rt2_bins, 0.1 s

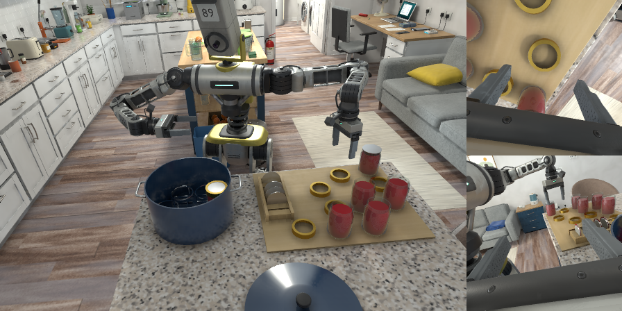R 298 -91 1129, -16 99 0, 99 16 1, 104. L 261 470 1049, 1 0 -100, -85 -52 -1, 91. Base. Camera 1315 364 1664, -82 -24 -53, -24 97 -7

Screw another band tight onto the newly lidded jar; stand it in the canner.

0 128 128 128 128 128 128 15 128 128 119 128 128 128 45 128 128 128
